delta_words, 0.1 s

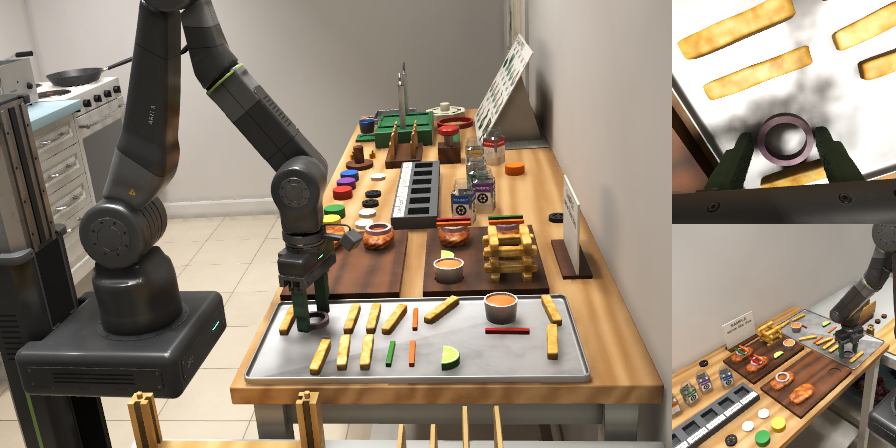R -91 563 1125, 0 100 0, -44 0 -90, 59. Base. Camera 580, -3 34 94, 100 9 0

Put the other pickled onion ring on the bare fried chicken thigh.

R right 0 close 4 B500500500
